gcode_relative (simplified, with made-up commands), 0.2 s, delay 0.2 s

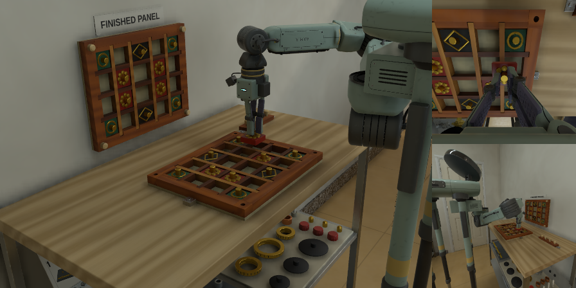R 583 -42 92, 0 -1 -100, -1 -100 1, 12. Base. Camera -95 995 548, 57 -73 -38, -79 -61 -3

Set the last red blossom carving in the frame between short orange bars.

G91 G1 X0.6 Y6.9 Z-6.9 A0.0 B0.0 C0.0 S0.0
